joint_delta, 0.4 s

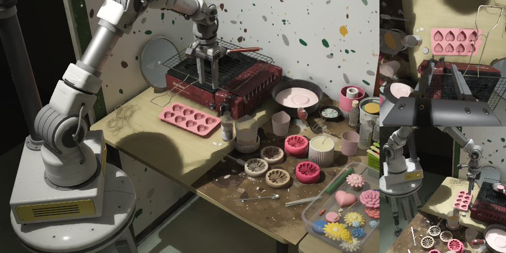R joints -40 41 8 86 -7 53 5, 410 392 148, 0 1 -100, -71 71 0, 43. Torso joints 222. Camera 328 -1160 1179, 1 79 -61, 100 -6 -7

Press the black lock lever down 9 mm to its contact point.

R502465503508503531500537
